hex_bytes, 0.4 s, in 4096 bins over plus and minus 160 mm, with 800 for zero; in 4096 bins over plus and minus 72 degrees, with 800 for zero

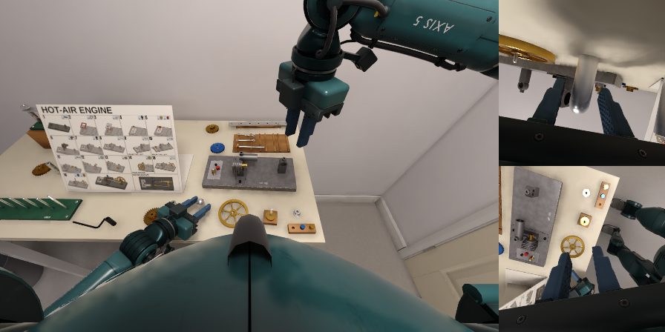R 94 249 289, 0 100 -1, 47 -1 -88, 28. L -157 547 298, 47 44 77, -86 0 52, 44. Base. Head 0 50. Camera 592, 0 77 64, 100 0 0

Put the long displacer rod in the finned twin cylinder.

800800800800800800BF58017FD8047FD805807FF9800800800800800
